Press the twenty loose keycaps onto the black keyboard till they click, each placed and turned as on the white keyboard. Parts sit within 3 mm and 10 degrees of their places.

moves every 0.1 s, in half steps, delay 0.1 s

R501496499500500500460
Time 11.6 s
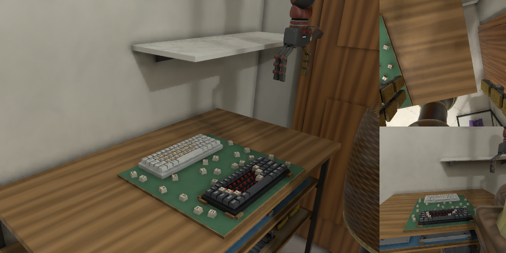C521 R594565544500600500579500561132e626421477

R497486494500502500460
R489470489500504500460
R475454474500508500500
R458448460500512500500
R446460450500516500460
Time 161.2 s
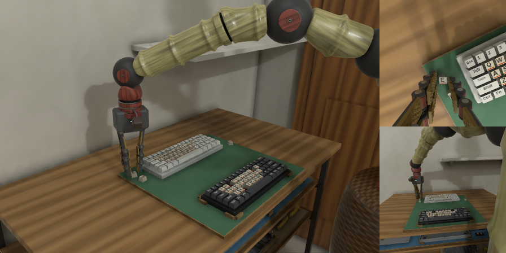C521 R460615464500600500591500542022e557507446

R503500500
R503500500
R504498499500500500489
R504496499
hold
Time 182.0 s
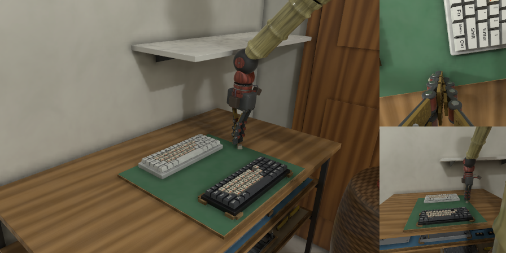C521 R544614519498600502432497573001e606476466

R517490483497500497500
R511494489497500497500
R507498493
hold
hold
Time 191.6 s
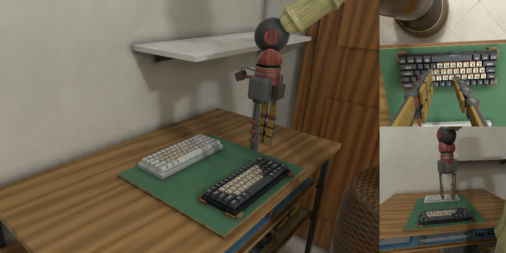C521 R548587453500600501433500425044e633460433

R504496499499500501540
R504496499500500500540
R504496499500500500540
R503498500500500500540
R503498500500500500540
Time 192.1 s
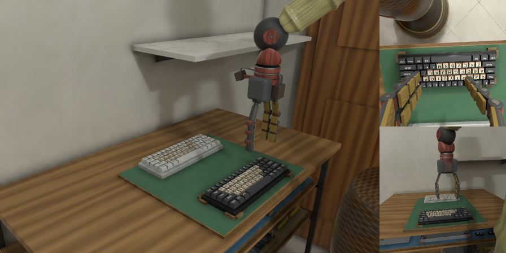C521 R548587453500600500433500425089e633460433

R503496500500500500539
hold
hold
hold
hold
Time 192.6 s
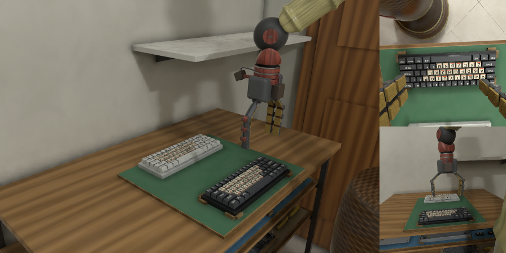C521 R548587453500600500433500425131e633460433

hold
hold
hold
hold
hold
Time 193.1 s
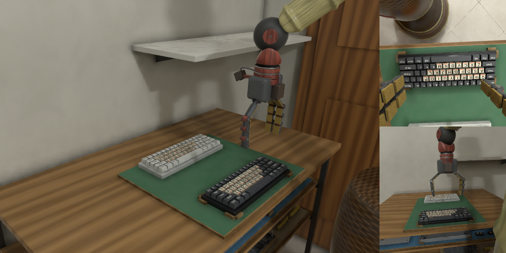C521 R548587453500600500433500425132e633460433

hold
hold
hold
hold
hold
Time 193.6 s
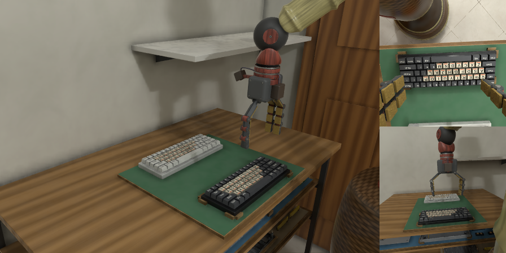C521 R548587453500600500433500425132e633460433

done
